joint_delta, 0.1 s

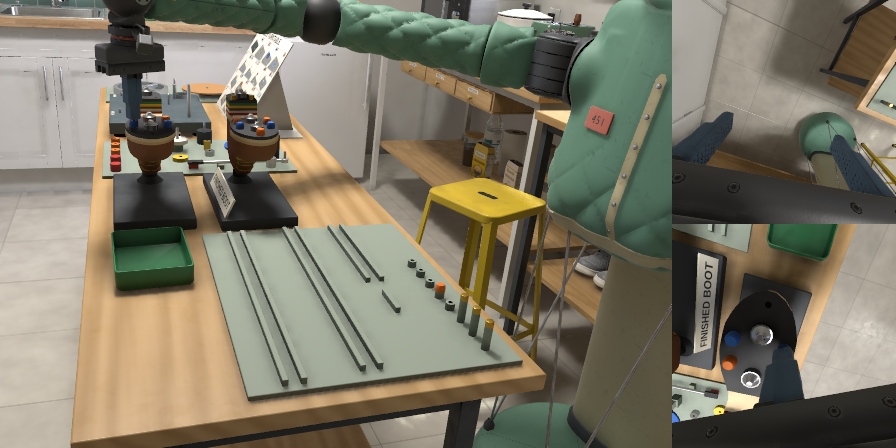R joints 97 47 -89 75 -87 96 -82, 928 -414 1010, 0 0 -100, 94 34 0, 0. L joints 4 110 11 113 115 -95 26, 564 563 1156, 0 0 -100, 0 -100 0, 110. Torso joints 564. Base. Camera 1142 788 1306, -44 -81 -39, -89 45 7

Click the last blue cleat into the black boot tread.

R499501500501500499500500 B500500500
